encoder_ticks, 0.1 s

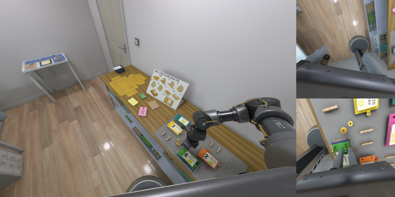R joints 66 47 -111 118 -61 -32 -57, 334 -301 99, 0 0 -100, 55 -84 0, 16. L joints -1 134 11 121 -71 41 134, 348 467 570, 0 0 -100, 0 -100 0, 110. Torso joints 922. Base. Head -7 46. Camera 130 -11 819, 69 -9 -72, -12 -99 0
2798,2584,783,3396,1349,1682,1397,16,2040,3571,2179,3429,1244,2518,3569,110,922,0,0,2048,1967,2571

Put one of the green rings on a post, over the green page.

2795,2585,783,3390,1354,1683,1389,11,2041,3572,2179,3430,1244,2519,3570,110,922,0,0,2048,1968,2571
